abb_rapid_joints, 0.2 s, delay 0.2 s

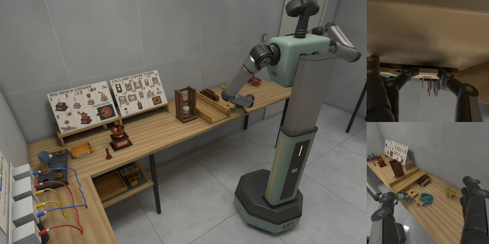R joints 6 71 27 109 -67 33 152, 522 -342 568, 51 79 -34, 85 -52 6, 126, tips 0 -75 145, 23 74 147, 0 74 147, -23 74 147. L joints 27 24 -90 85 48 -65 -31, 524 109 25, 70 18 -69, -25 97 0, 29, tips 0 25 144, 23 -93 137, 0 -22 146, -23 -90 139. Torso joints 865. Base. Camera -1058 1081 997, 81 -25 -52, -32 -95 -3
T_ROB_R: MoveAbsJ [5.5,71.4,27.2,109.2,-66.6,33.0,152.5], vmax, fine, tool0;
T_ROB_R: g_MoveTo 126.1;
T_ROB_R: Set_thumb [0.0,-75.3,145.1];
T_ROB_R: Set_index [23.0,73.6,146.7];
T_ROB_R: Set_middle [0.0,73.6,146.7];
T_ROB_R: Set_ring [-23.0,73.6,146.7];
T_ROB_L: MoveAbsJ [27.2,23.6,-90.2,84.9,47.6,-64.7,-30.7], vmax, fine, tool0;
T_ROB_L: g_MoveTo 29.0;
T_ROB_L: Set_thumb [0.0,24.9,144.2];
T_ROB_L: Set_index [23.0,-92.6,137.2];
T_ROB_L: Set_middle [0.0,-21.8,145.7];
T_ROB_L: Set_ring [-23.0,-89.9,139.4];
Set_torso [865.3];
Set_base [0.0,0.0,0.0];

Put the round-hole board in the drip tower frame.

T_ROB_L: MoveAbsJ [29.3,25.2,-91.5,89.6,50.5,-68.1,-33.4], vmax, fine, tool0;
T_ROB_L: g_MoveTo 14.5;
T_ROB_L: Set_thumb [0.0,-5.5,130.6];
T_ROB_L: Set_index [23.0,-83.1,143.5];
T_ROB_L: Set_middle [0.0,20.3,121.9];
T_ROB_L: Set_ring [-23.0,-89.7,139.6];
Set_base [0.0,0.1,0.0];
